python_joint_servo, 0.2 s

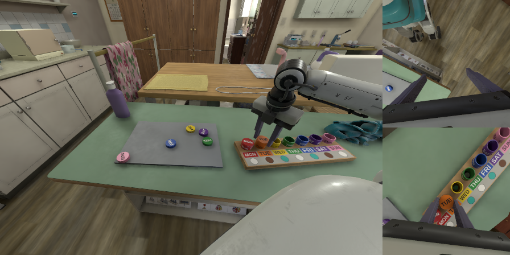R joints 93 99 -82 127 -94 103 111, 298 -475 1001, 2 -19 -98, -99 -10 0, 45. L joints 130 55 -96 104 120 -110 53, 380 269 1183, 0 0 -100, 0 100 0, 128. Torso joints 382. Head -32 40. Camera 142 -44 1360, 65 -40 -64, -52 -85 0
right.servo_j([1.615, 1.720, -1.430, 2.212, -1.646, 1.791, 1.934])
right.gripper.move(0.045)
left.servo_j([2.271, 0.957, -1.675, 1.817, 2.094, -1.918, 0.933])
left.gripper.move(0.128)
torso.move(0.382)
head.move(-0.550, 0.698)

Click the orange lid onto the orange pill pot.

right.servo_j([1.602, 1.724, -1.442, 2.213, -1.659, 1.769, 1.934])
right.gripper.move(0.035)
left.servo_j([2.271, 0.953, -1.676, 1.815, 2.093, -1.917, 0.934])
head.move(-0.547, 0.701)
